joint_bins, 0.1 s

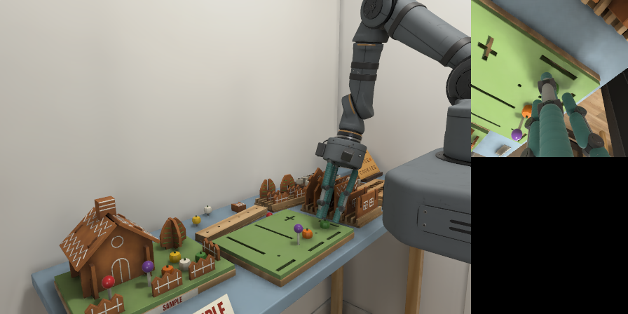R joints 74 -57 44 126 56 27 -70, 413 -138 62, 8 34 -94, -24 -90 -35, 36. Torso joints 855. Base. Camera -9 572 381, 72 -66 -19, -68 -73 -4

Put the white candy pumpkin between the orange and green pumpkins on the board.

113 139 124 122 108 132 142 78 128 128 128 128
